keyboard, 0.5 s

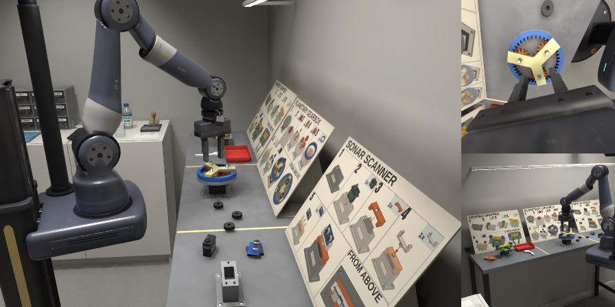R -61 407 1125, 0 100 -1, -82 -1 -58, 45. Base. Camera 529, 0 33 94, 100 1 0

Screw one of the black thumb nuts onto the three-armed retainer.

> d26 r9 s68 q18
